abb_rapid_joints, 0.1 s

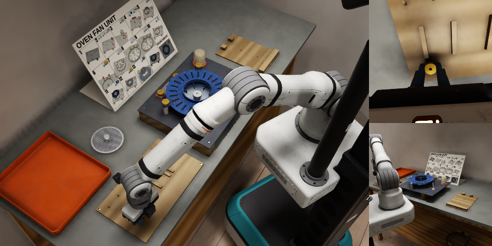R joints -86 56 72 0 52 64, 105 667 31, 0 0 -100, 37 -93 0, 23. Torso joints 493. Base. Camera -402 826 1170, 52 -32 -79, -52 -85 0
MoveAbsJ [-86.1,56.3,72.0,0.1,51.8,64.2], vmax, fine, tool0;
g_MoveTo 23.1;
Set_torso [492.8];
Set_base [0.0,0.0,0.0];

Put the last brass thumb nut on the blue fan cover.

MoveAbsJ [-85.1,50.9,78.3,0.1,51.0,61.9], vmax, fine, tool0;
g_MoveTo 12.7;
Set_base [-0.1,0.0,0.0];
